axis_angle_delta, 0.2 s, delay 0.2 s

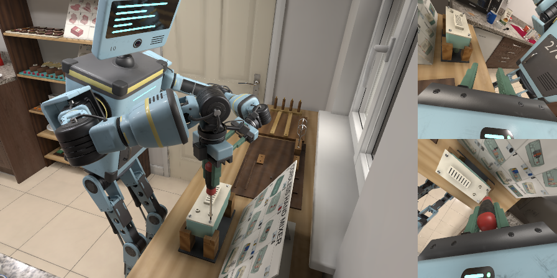R 531 -349 302, 0 1 -100, 80 -60 0, 29. L 476 24 183, -46 -81 -36, -88 40 24, 42. Base. Camera 714 -910 760, -28 82 -50, 94 33 2

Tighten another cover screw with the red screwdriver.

right position: 0.0 0.0 0.0; rotation: 0.00 -0.01 1.00 52.6; gripper: 0.0
left position: 0.0 0.0 0.0; rotation: -0.37 0.92 -0.07 0.1
base: 0.0 0.0 0.0
